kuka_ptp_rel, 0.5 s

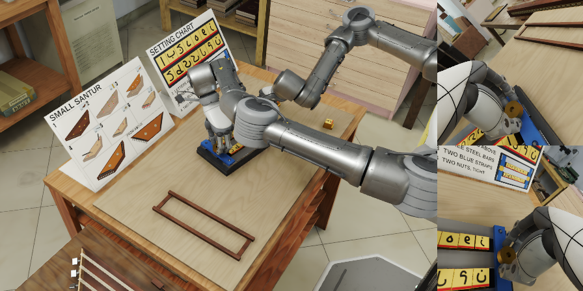R joints 82 41 -90 116 55 -99 135, 627 -97 896, 0 1 -100, 76 -65 -1, 27, tips 15 28 134, 26 72 136, 7 71 135, -11 46 60. L joints 88 23 -86 52 115 -113 -153, 676 130 898, -1 0 -100, 94 -35 0, 27, tips 15 -28 134, 26 -71 135, 7 -71 135, -11 -47 60. Torso joints 679. Base. Camera 115 921 1843, 41 -59 -70, -82 -57 0

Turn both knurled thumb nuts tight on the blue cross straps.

R: PTP_REL {A1 -0.39, A2 9.50, A3 -4.75, A4 6.23, A5 -13.83, A6 22.99, A7 -27.55}
R: GRIP(35.0)
R: SET_thumb({thumb_x -0.4, thumb_y -5.5, thumb_z 0.7})
R: SET_index({index_x 0.2, index_y 4.5, index_z 0.2})
R: SET_middle({middle_x 0.0, middle_y 5.3, middle_z 0.6})
L: PTP_REL {A1 -1.24, A2 3.87, A3 2.86, A4 -2.84, A5 10.93, A6 7.13, A7 24.89}
L: GRIP(34.5)
L: SET_thumb({thumb_x -0.3, thumb_y 3.8, thumb_z 0.1})
L: SET_index({index_x -0.4, index_y -5.5, index_z 0.2})
L: SET_middle({middle_x 0.0, middle_y -5.5, middle_z 0.3})
SET_torso({t1 -1.2})
